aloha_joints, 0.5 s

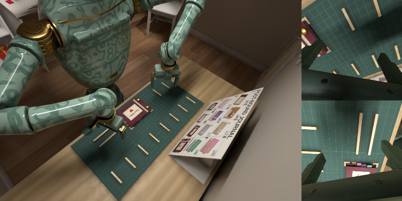R joints 87 57 -89 123 -131 103 107, 402 -232 124, 0 2 -100, -96 -28 -1, 110. L joints 126 23 -133 119 -95 61 -155, 401 123 134, 2 1 -100, 65 76 2, 110. Torso joints 329. Base. Camera 693 -396 780, -34 49 -80, 74 66 9
[2.207, 0.406, -2.322, 2.077, -1.661, 1.066, -2.707, 1.00, 1.514, 0.993, -1.549, 2.141, -2.287, 1.803, 1.870, 1.00, 0.329, 0.000, 0.000, 0.000]

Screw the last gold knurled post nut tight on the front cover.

done
